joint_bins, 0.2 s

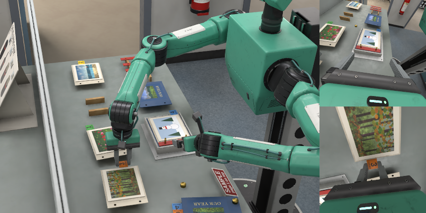R joints 89 -14 -97 48 -86 83 -25, 653 185 50, 1 1 -100, 100 -7 1, 29. L joints 109 80 -123 128 139 -44 107, 416 216 124, -1 -84 -54, -100 1 0, 110. Torso joints 625. Base. Camera 924 1451 1170, -25 -79 -57, -96 28 3

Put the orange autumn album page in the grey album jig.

134 141 131 153 130 131 139 45 128 128 128 128 128 128 128 255 128 128 128 128
